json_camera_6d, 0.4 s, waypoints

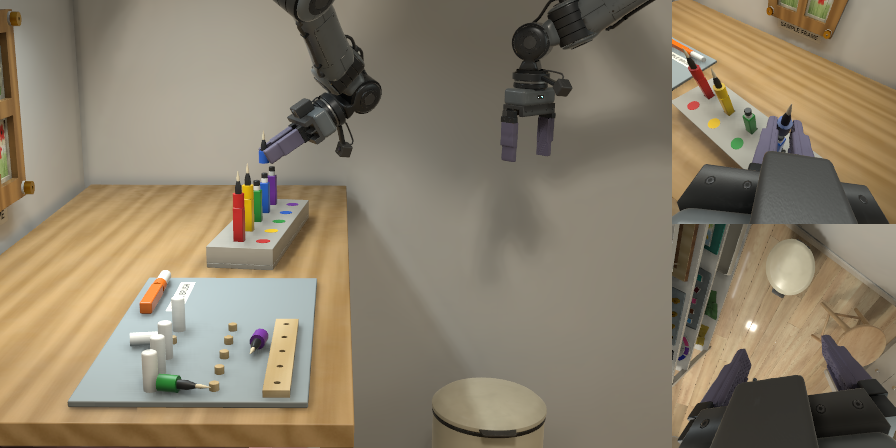R 366 -138 1753, -1 97 25, 77 -15 62, 94. L -122 -131 1688, -79 58 -20, -39 -22 90, 19. Base. Camera 437, 0 -97 -25
{"right": {"position": [0.366, -0.138, 1.753], "rotation": [-0.641, -0.194, 0.742, 0.767, -0.153, 0.623], "gripper": 0.094}, "left": {"position": [-0.122, -0.131, 1.688], "rotation": [-0.475, -0.786, -0.396, -0.387, -0.218, 0.896], "gripper": 0.019}, "base": [0.000, 0.000, 0.000]}

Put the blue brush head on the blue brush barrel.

{"right": {"position": [0.365, -0.139, 1.753], "rotation": [-0.641, -0.193, 0.743, 0.767, -0.152, 0.623], "gripper": 0.094}, "left": {"position": [-0.124, -0.120, 1.693], "rotation": [-0.475, -0.786, -0.396, -0.386, -0.218, 0.896], "gripper": 0.013}, "base": [0.000, 0.000, 0.000]}
